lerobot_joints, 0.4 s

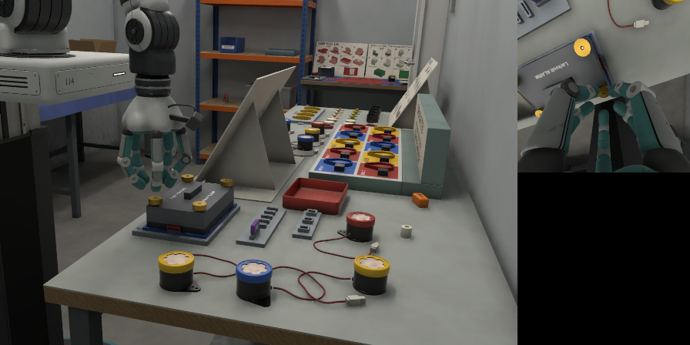R joints 20 20 140 0 20 146, 369 -113 903, -1 0 -100, -97 -24 1, 34, tips 0 -25 147, 24 -7 147, 14 20 147, -14 20 147, -24 -7 146. Torso joints 734. Base. Camera 761 -900 1168, -24 93 -28, 97 26 4
{"j1.pos": 20.2, "j2.pos": 19.6, "j3.pos": 140.4, "j4.pos": -0.2, "j5.pos": 20.3, "j6.pos": 146.1, "grip.pos": 21, "thumb_x.pos": 0.0, "thumb_y.pos": -25.0, "thumb_z.pos": 146.6, "index_x.pos": 23.7, "index_y.pos": -7.3, "index_z.pos": 146.5, "middle_x.pos": 14.3, "middle_y.pos": 20.0, "middle_z.pos": 146.7, "ring_x.pos": -14.4, "ring_y.pos": 20.2, "ring_z.pos": 146.7, "little_x.pos": -23.5, "little_y.pos": -7.4, "little_z.pos": 146.5, "t1.pos": 734.3, "forward.pos": 0.0, "left.pos": 0.0, "turn_left.pos": 0.0}

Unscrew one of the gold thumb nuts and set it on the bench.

{"j1.pos": 20.0, "j2.pos": 22.8, "j3.pos": 140.1, "j4.pos": -0.8, "j5.pos": 17.0, "j6.pos": 151.5, "grip.pos": 21, "thumb_x.pos": 0.0, "thumb_y.pos": -25.1, "thumb_z.pos": 146.7, "index_x.pos": 24.0, "index_y.pos": -7.5, "index_z.pos": 146.6, "middle_x.pos": 14.6, "middle_y.pos": 20.2, "middle_z.pos": 146.9, "ring_x.pos": -14.7, "ring_y.pos": 20.4, "ring_z.pos": 146.8, "little_x.pos": -23.9, "little_y.pos": -7.5, "little_z.pos": 146.6, "t1.pos": 734.4, "forward.pos": 0.0, "left.pos": 0.0, "turn_left.pos": 0.0}
